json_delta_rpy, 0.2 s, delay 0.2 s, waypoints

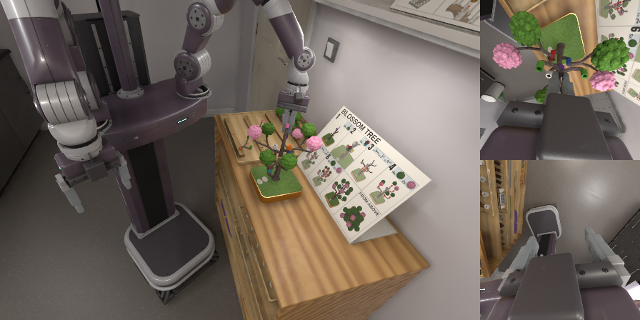R 324 -257 268, 0 0 -100, 0 -100 0, 94. L 415 314 251, 9 -16 -98, 89 47 0, 8. Base. Camera 788 -317 701, -52 56 -65, 70 71 6

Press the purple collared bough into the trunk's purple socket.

{"right": {"position": {"x": -0.1, "y": -0.2, "z": -0.2}, "rotation": {"roll": 0.0, "pitch": -0.1, "yaw": 0.0}}, "left": {"position": {"x": -0.3, "y": 0.0, "z": 1.2}, "rotation": {"roll": 0.0, "pitch": 0.0, "yaw": -0.9}, "grip": 0.21}, "base": {"forward": -0.1, "left": -0.1, "turn_left": 0.0}}
